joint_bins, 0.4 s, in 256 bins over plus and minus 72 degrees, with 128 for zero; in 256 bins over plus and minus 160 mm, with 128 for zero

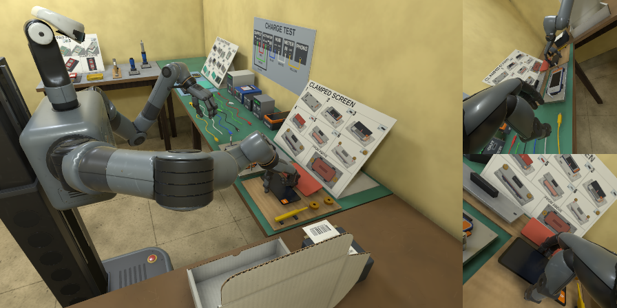R joints 93 73 -106 115 53 -48 80, 626 -188 821, 1 -1 -100, 100 1 1, 75, tips 17 1 123, 28 92 125, 6 92 124, -13 40 66. L joints 18 30 17 129 70 -102 -21, 502 251 920, 18 -13 -97, -57 80 -21, 40, tips 17 -18 123, 26 -75 125, 6 -75 124, -13 -41 67. Torso joints 503. Base. Camera 228 -766 1398, 30 78 -55, 93 -36 0

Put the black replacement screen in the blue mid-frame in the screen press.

128 128 128 128 128 128 129 143 128 132 128 128 124 128 128 123 128 128 128 128 128 128 128 128 128 128 128 107 128 128 128 128 128 128 128 128 128 128 128 128 128 128 128 128
